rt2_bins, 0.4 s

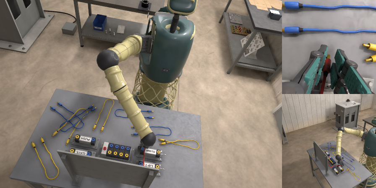R 719 -96 45, -35 8 -93, 20 98 1, 18. Base. Camera 1301 -244 1299, -61 5 -79, -6 99 11

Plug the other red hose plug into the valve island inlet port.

0 128 128 134 128 128 128 240 128 128 128
